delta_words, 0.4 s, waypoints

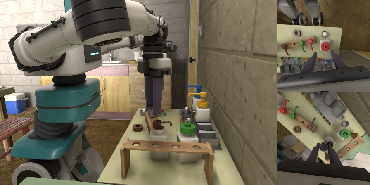R 41 205 633, -1 100 -1, 47 0 -88, 36. L 102 204 988, 0 100 0, -3 0 100, 60. Base. Camera 359, -1 23 97, 100 3 0

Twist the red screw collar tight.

R right 71 down 34 away 58 cw 9 tipright 1 close 8 L left 11 down 4 away 5 ccw 36 B500500500
